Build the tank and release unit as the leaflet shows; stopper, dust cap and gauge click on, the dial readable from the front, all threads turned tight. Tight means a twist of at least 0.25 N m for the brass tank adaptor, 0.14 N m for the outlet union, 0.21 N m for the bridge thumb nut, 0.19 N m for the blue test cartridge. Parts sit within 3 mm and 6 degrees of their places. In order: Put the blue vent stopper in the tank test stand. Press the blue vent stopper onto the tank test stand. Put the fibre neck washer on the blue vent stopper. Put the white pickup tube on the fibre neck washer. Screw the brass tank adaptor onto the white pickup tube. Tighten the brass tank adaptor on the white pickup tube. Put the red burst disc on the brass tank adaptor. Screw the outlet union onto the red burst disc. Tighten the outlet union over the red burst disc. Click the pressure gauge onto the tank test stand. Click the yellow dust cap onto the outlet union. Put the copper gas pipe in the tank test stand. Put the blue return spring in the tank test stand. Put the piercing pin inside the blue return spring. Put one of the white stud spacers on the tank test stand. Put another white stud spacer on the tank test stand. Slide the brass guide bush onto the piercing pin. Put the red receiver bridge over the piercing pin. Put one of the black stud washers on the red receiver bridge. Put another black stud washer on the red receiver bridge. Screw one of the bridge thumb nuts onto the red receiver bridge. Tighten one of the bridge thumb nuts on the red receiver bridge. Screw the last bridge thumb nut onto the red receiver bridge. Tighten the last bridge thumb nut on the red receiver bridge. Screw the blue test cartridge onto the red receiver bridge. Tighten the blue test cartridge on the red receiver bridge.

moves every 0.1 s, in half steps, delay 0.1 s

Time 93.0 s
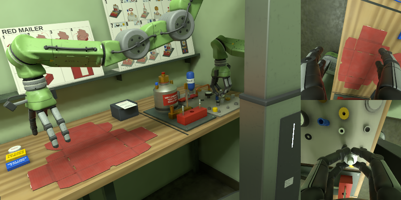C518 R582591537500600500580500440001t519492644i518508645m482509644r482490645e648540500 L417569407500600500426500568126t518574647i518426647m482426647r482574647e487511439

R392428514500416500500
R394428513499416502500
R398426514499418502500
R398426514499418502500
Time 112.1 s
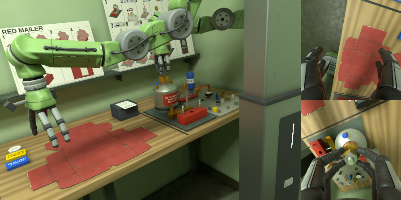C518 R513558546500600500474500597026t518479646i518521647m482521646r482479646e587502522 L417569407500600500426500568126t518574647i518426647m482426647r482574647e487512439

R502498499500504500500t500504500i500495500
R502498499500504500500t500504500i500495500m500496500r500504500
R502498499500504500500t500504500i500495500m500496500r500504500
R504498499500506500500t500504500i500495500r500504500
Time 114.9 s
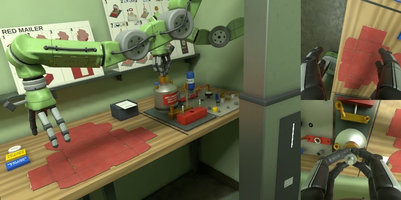C518 R513559546500600500417500445000t519491645i518508645m482509645r482490645e583520523 L417569407500600500426500568126t518574647i518426647m482426647r482574647e487512439

R502496499500618500500e498498499 Le496500499
R502496499499618502500e500494500 Le496502499
R502496499499616502500
R502496499500616500500
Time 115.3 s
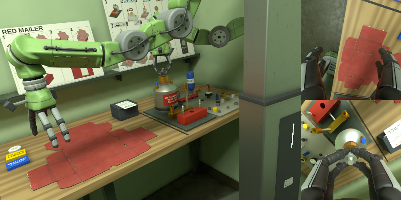C518 R513559546500600500403500524000t519491645i518508645m482509645r482490645e584520523 L417569407500600500426500568126t518574647i518426647m482426647r482574647e487512439

R502498499500616500500
R502498499500616500500t498511495i501483492m501485493r501516493
R502496499502610501500
R502496499500570500500
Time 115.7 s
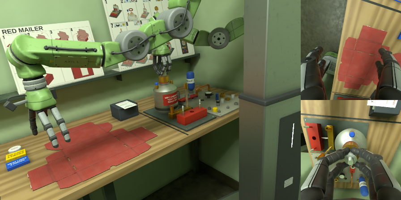C518 R513559546500600500452500587000t519491645i518508645m482509645r482490645e583523524 L417569407500600500426500568126t518574647i518426647m482426647r482574647e487512439

R502496499500528500500i501483492m501484493r501516492
hold
Rt499509496i501485493m501486494r501514494
Rt499508497i501488495m501489495r501512495
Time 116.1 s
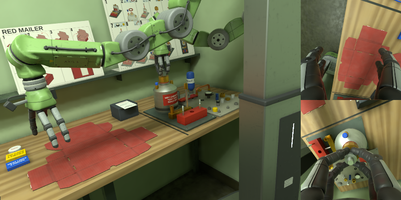C518 R513559546500600500471500596001t519491645i518508646m482509645r482490646e582523524 L417569407500600500426500568126t518574647i518426647m482426647r482574647e487512439

Rt500503499i500496498m500496498r500504498
R502498499500496500500t500499500i500501500m500501500r500499500
R502498499500494500500m500501500
R502498499500494500500t500498500i500501500m500502500r500499500
R502498499500496500500t500498500i500502500m500502500r500498500
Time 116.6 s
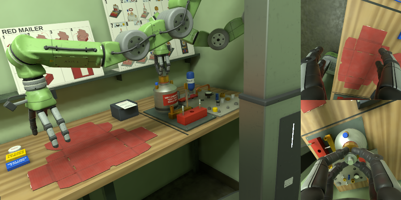C518 R513559546500600500468500595004t519489646i518510646m482511646r482488646e582523524 L417569407500600500426500568126t518574647i518426647m482426647r482574647e487512439

R502498499500488500500t499494500i500508500m500506500r500494500
R502498499500450500500t499490500i500512500m500510500r500490500
R503498497500406500500i500512500m500510501r500490500
R504498499500382500500t500496501i500505501m500505501r500494501e505482497 Le496500499
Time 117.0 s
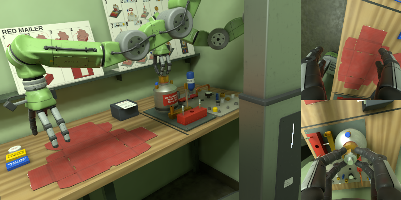C518 R513559546500600500439500579024t518480646i518520646m482520646r482479646e582522524 L417569407500600500426500568126t518574647i518426647m482426647r482574647e487512439

R505500497499378502500m500501501r500499501
R504498499499378502500i500499500
R504500499500378500500m500499500r500502500
R502498501500380500500
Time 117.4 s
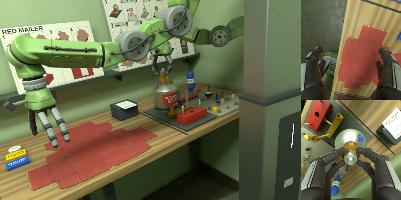C518 R513559546500600500400500504026t519479647i518521647m482521647r482478647e584519523 L417569407500600500426500568126t518574647i518426647m482426647r482574647e487512439

R502498499500380500500
R504498499500378500500
R504498499500386500500
R502498499502426501500
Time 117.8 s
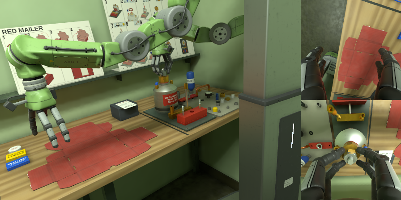C518 R513559546500600500430500428026t519479647i518521646m482521647r482479647e585516523 L417569407500600500426500568126t518574647i518426647m482426647r482574647e487512439

R502500499502470501500
hold
R504498499
hold
hold
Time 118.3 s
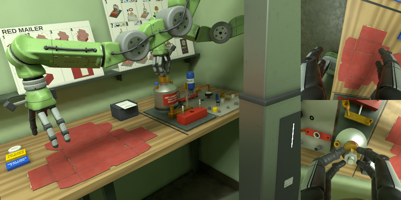C518 R513559546500600500441500420026t519479647i518521646m482521647r482479647e585516523 L417569407500600500426500568126t518574647i518426647m482426647r482574647e487512439

R502498499
hold
Rt500505500i500495500m500495500r500506500
R502498499500502500500
R502498499500504500500t500506500i500495500m500495500r500506500
R504498499500506500500t500505500i500495500m500495500r500506500
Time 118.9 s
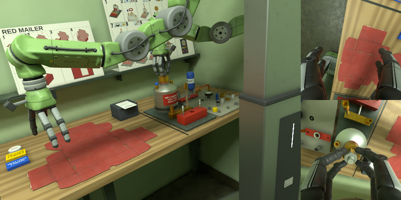C518 R513559546500600500439500420016t519484647i518516647m482517647r482484647e585516523 L417569407500600500426500568126t518574647i518426647m482426647r482574647e487512439

R504498499500506500500t500505500i500495500m500495500r500506500
R502498499500506500500t500505500i500495500m500495500
R502498499499520502500t500503499i500497499m500497499r500504499
R502500499499548502500t500506497i500492497m500493497r500508496
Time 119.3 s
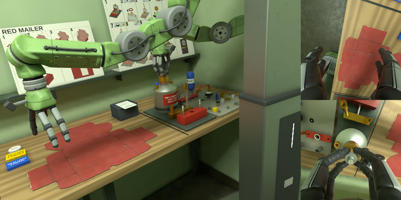C518 R513559546500600500434500425008t519488647i518513647m482512647r482489647e585516523 L417569407500600500426500568126t518574647i518426647m482426647r482574647e487512439

R502500499500570500500t500508496i500489495m500489495r500512494
R502498499500578500500r500510495
R502498499500568500500t499509496i500487494m500488494r500513494
R502496499500552500500t499510495i500486493m500486493r500515493
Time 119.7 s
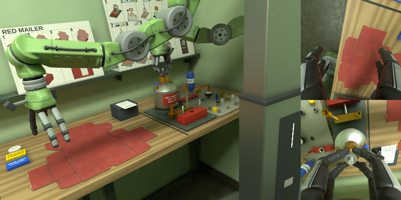C518 R513559546500600500406500466005t519490646i518510646m482510645r482491646e584518523 L417569407500600500426500568126t518574647i518426647m482426647r482574647e487512439

R502496499500538500500t499509496i500488495m500489495r500513494
R502496499499532502500t500508496i500491496m500491496r500510495
R502496499499532502500i500490495m500490495r500511495
R502496499500532500500t500510495i500488494m500488494r500513494
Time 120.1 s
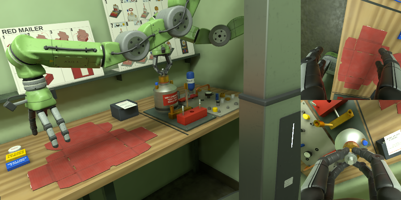C518 R513559546500600500400500491004t519490646i518510645m482510645r482492645e584519523 L417569407500600500426500568126t518574647i518426647m482426647r482574647e487512439

R502496499500534500500t499511495i500486493m500485493r500514493
R502496499500534500500i500485493m500484493r500515493
R502496499500534500500t499512495r500516493
R502496499502532501500
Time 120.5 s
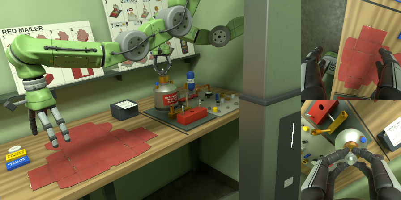C518 R513559546500600500401500514003t519490646i518509645m482510645r482492645e584520523 L417569407500600500426500568126t518574647i518426647m482426647r482574647e487512439

R502496499502528501500
R502496499499520502500
R502498499500490500500
hold
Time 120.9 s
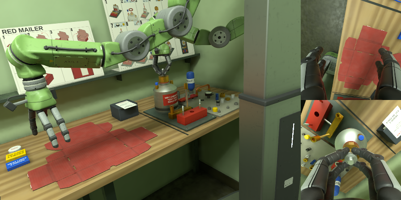C518 R513559546500600500403500523003t519491646i518509645m482510645r482492646e584520523 L417569407500600500426500568126t518574647i518426647m482426647r482574647e487512439

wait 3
Rt499506498i500492497m500492497r500508497
Rt500499500i500499500m500499500r500501500
Ri500501500m500501500r500499500
R502498499500498500500t500499500i500501500m500501500r500499500
Rt500498499i500502499m500502499r500498499
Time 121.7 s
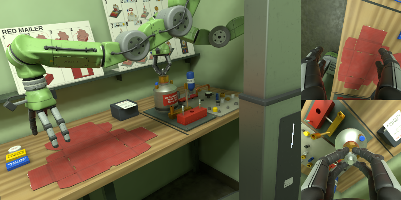C518 R513559546500600501402500520006t520489646i518511646m482511646r482491646e583520523 L417569407500600500426500568126t518574647i518426647m482426647r482574647e487512439

Rt500497500i500503500m500503500r500497500
Rt499491500i500511500m500510500r500489500
Rt499490500i500513501m500511501r500487500
Rt499493500i500512501m500507501r500487500
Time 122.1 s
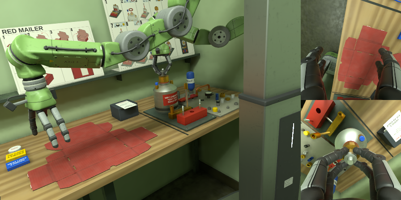C518 R513559546500600500402500519019t519483646i518517645m482517646r482484646e583520523 L417569407500600500426500568126t518574647i518426647m482426647r482574647e487512439

Rt500498501i500503501m500502501r500495501
Ri500498501r500501501
Rt500501500i500497500
R504498499
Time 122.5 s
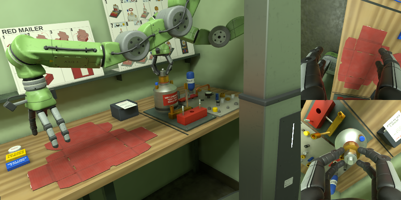C518 R513559546501600500402500519028t519478647i518523647m482521647r482477647e583520523 L417569407500600500426500568126t518574647i518426647m482426647r482574647e487512439

Ri500499500
R505498497
hold
hold
hold
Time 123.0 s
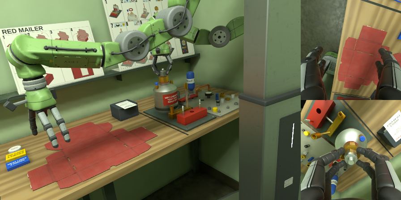C518 R514559546500600500402500519026t519479646i518521647m482521647r482479647e584520523 L417569407500600500426500568126t518574647i518426647m482426647r482574647e487512439

R504474499t500494500i500506500m500506500r500494500
R510450503t500491500i500509500m500509500r500491500
R537442517499498502500
R570458531500496500500
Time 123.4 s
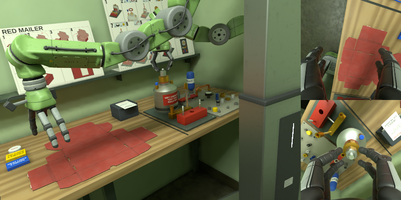C518 R516551547500600500402500518041t519471646i518528647m482528647r482472647e585516524 L417569407500600500426500568126t518574647i518426647m482426647r482574647e487512439

R600492544500496500500
R614526550499496498500
R614558552499496498500
R606574550501496498500
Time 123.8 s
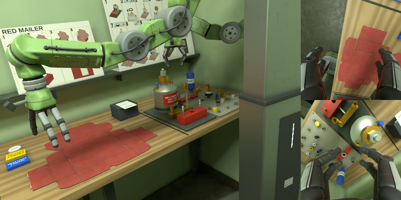C518 R537555557499600500401499515044t519470646i518530647m482530647r482470647e601520524 L418569407500600500426500568126t518574647i518426647m482426647r482574647e487512439

R599586546501496498500
R596588543501496498500
R596590543501496498500
R598588543500496500500
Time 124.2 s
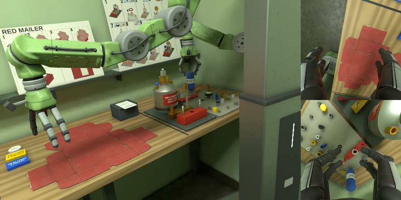C518 R556573566500600500401500512044t519470646i518530647m482530647r482470647e616533522 L417569407500600500426500568126t518574647i518426647m482426647r482574647e487512439

R600586544500496500500
R598584543500496500500
R581578536501496498500
R561568526
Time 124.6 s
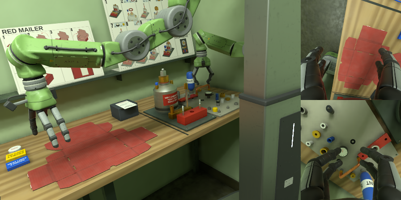C518 R575590575500600499400500509044t519470646i518530647m482530647r482470647e625540519 L417569407500600500426500568126t518574647i518426647m482426647r482574647e487512439

R535554515
R517542507502500501500
R506522502
hold
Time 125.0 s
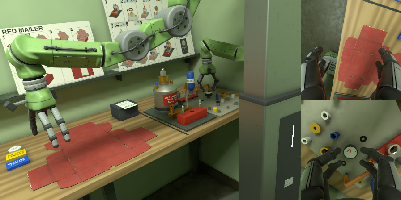C518 R580599577500600499400500509044t519470646i518530647m482530647r482470647e627542517 L417569407500600500426500568126t518574647i518426647m482426647r482574647e487512439

hold
R502508499
R502518499502498501500
R502528499
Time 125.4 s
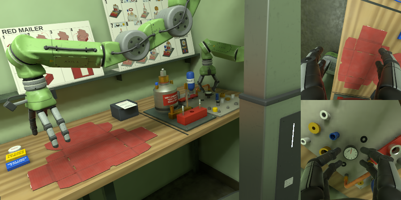C518 R580601577500600500400500509044t519470646i518530647m482530647r482470647e628542517 L417569407500600500426500568126t518574647i518426647m482426647r482574647e487512439

R502528499502500501500
R502522501
R502514499
R502504499500500500500
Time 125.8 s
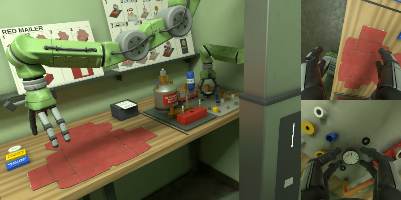C518 R580606577500600501400500509044t519470646i518530647m482530647r482470647e628543517 L417569407500600500426500568126t518574647i518426647m482426647r482574647e487512439

hold
R502498501
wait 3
Rt500505500i500494500m500494500r500506500
R502500499t500511500i500488500m500488500r500512500
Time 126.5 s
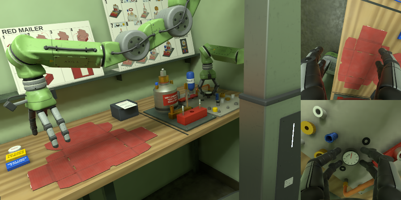C518 R580606577500600500400500509042t519471646i518529647m482529647r482471647e628543517 L417569407500600500426500568126t518574647i518426647m482426647r482574647e487512439

R502500499500498500500t500512500i500488500m500488500r500512500
Rt500508498i500487496m500487496r500513496
R502500501500498500500t500518492i500472487m500472487r500528487
Rt500527486i500460477m500461477r500540476
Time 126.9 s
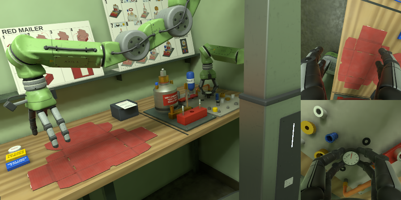C518 R580606577500600500400500508022t519481646i518519646m482519646r482481646e628543517 L417569407500600500426500568126t518574647i518426647m482426647r482574647e487512439

Rt499525487i500464480m500464480r500537479
R502500499500498500500t498526487i500464480m500465480r500537479
Rt498526486i500463479m500464479r500537479
R502494499t498527486i500462478m500463478r500538478
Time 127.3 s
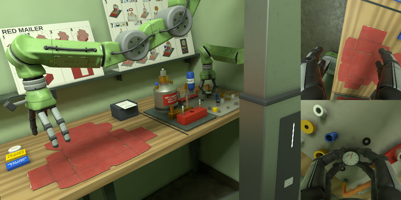C518 R580606577500600500400500506020t520482645i518518645m482517645r482482645e628543517 L417569407500600500426500568126t518574647i518426647m482426647r482574647e487512439

R501474498
R494450492i500461477
R475430478
R457420460
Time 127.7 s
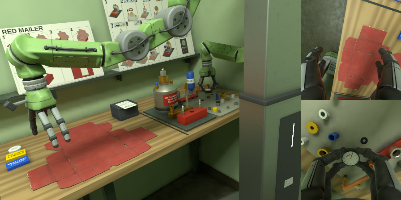C518 R578598575500600501400500506020t520482645i518518645m482517645r482482645e627542516 L417569407500600500426500568126t518574647i518426647m482426647r482574647e487512439

R435414443500502500500
R422414431
R416420425
R410424422498502501500
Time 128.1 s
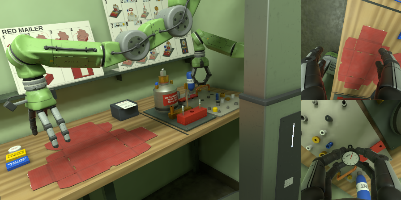C518 R563581563500600502400500507020t520483645i518518645m482517645r482482645e622538517 L417569407500600500426500568126t518574647i518426647m482426647r482574647e487512439

R410430417498504501500
R408436415
R408448408498502499500i501462477m501463478r501538478
R405460403498504501500
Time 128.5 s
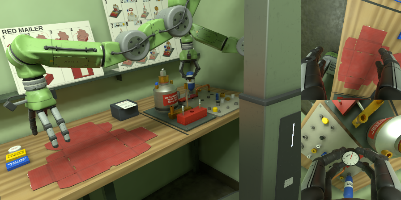C518 R544568545501600501400500509020t520483645i518518645m482517645r482482645e611532517 L417569407500600500426500568126t518574647i518426647m482426647r482574647e487512439

R409484398498504501500i501462478m501463479r501538478
R413508397498504501500
R423542400499504502500i501462478m501463479r501538478
R435566410499506502500i501462478m501463479r501538478
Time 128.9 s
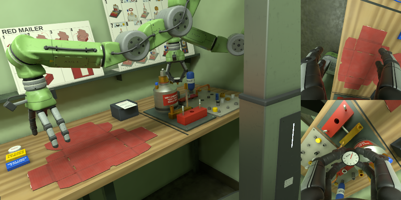C518 R526570525501600501401501512020t520483645i518518645m482517645r482482645e598532513 L417569407500600500426500568126t518574647i518426647m482426647r482574647e487512439

R456580431i501462478m501464479r501538479
R474578455499504504500i501462478m501464479r501538479
R490564476i501462478m501464479r501538478
R498548491t497526486i502462478m502464479r502538478
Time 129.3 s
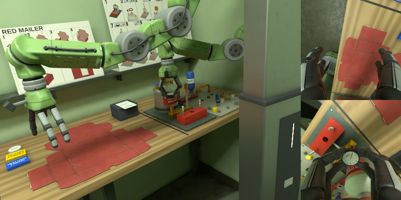C518 R519585514501600501401501515020t520483645i518518645m482517645r482482645e594536509 L417569407500600500426500568126t518574647i518426647m482426647r482574647e488513439

R502526499i502462478m502464479r502538478
Ri502462478m502464479r502537478
Ri502462478m502464479r502538478
Ri502462478m502464479r502538478
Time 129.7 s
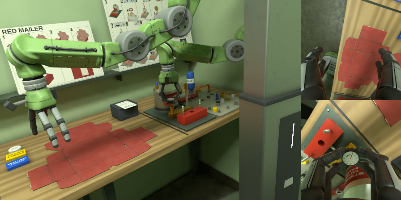C518 R519588514500600501401500515020t520482645i518518645m482517645r482482645e595537509 L417569407500600500426500568126t518574647i518426647m482426647r482574647e487512439

R502498501500498500500i502462478m502463479r502538478
R502500501500490500500i502462478m502464479r502538478
R502500501500480500500i502462478m502464479r502538478
R502500501500474500500i502462478m502464479r502538478
R502500501500476500500i502462478m502464479r502538478
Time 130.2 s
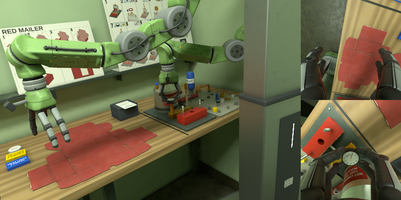C518 R519589514500600501400500506020t520483645i518518645m482517645r482482645e595536509 L417569407500600500426500568126t518574647i518426647m482426647r482574647e487512439

R502504501500484500500i502462478m502463479r502538478
R502508499i502462478m502463479r502538478
R502510499i502462478m502464479r502538478
R502510499i502462478m502463479r502538479
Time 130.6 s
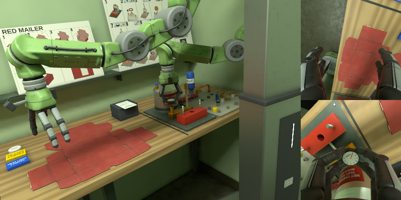C518 R518590514500600500400500496020t520483645i518518645m482517645r482482645e595537509 L417569407500600500426500568126t518574647i518426647m482426647r482574647e487512439

R502510501i502462478m502463479r502538479
R504510499i502462478m502463479r502538478
R504510499i503462478m503463479r503538478
R502510499i503462478m503463479r503538478
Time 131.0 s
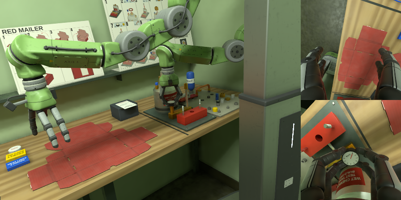C518 R518592514500600501400500497020t520483645i518518645m482517645r482482645e595537509 L417569407500600500426500568126t518574647i518426647m482426647r482574647e487512439

R502514499i503462478m503463479r503538478
R504520499t497527486i503462478m503463479r503538478
R504524499i503462478m503463479r503538478
R504524499498500499500t498526486i500461477m500462477r500539477
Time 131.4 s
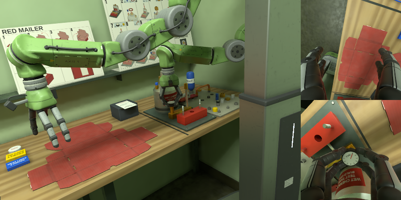C518 R518593514500600501400500497019t520483645i518518645m482517645r482482645e595537509 L418569407500600500426500568126t518574647i518426647m482426647r482574647e487512439

hold
R504520499
R504514499t498528485i500460475m500461475r500541475
R504510499i500459474m500460474r500542474
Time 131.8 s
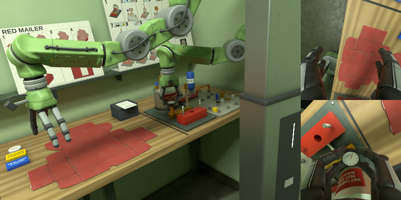C518 R518593514500600500400500496019t520482644i518518645m482517645r482482645e595537509 L418569407500600500426500568126t518574647i518426647m482426647r482574647e487512439

R504504499
R505500497
R503496497
R503494497
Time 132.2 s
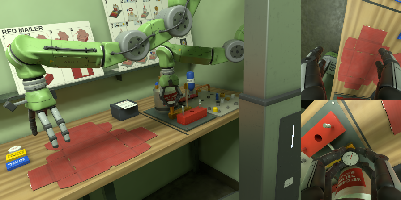C518 R518593514500600500400500496019t520483644i518518645m482517645r482482645e595537509 L417569407500600500426500568126t518574647i518426647m482426647r482574647e487512439

hold
hold
R504498499
hold
hold
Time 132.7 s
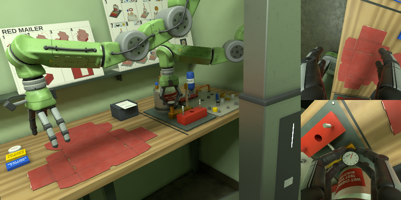C518 R518593514500600500400500496019t520483644i518518645m482517645r482482645e596537509 L417569407500600500426500568126t518574647i518426647m482426647r482574647e487512439

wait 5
R502496499t499523489i500466481m500467481r500534481
R502494499t499509497i500486495m500486495r500514495
R503494497500498500500t500499500i500500501m500500501r500500501
Ri500501500m500501500r500499500
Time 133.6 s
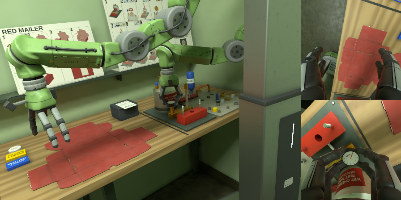C518 R518592514500600500400500496022t521481645i518519646m482518646r482481646e595537509 L417569407500600500426500568126t518574647i518426647m482426647r482574647e488512439

Rt499499499i500501499m500501499r500499499
Rt499498500i500501499m500501499r500499499
Rt499495501i500504500m500505500r500495500
Rt499491501i500507500m500508500r500492500
Rt499493501i500507501m500509501r500491501
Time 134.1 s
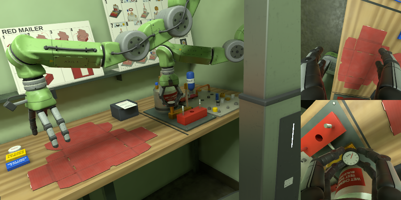C518 R518592514500600500400500495031t520477645i518523645m482523646r482477646e595537509 L417569407500600500426500568126t518574647i518426647m482426647r482574647e487512439

R504498501i500504501m500505501r500495501
R504496501502498501500t499501501i500498501m500498501r500502501
R506478500502494501500t499503500
R512462495500488500500t500504500m500496500r500505500
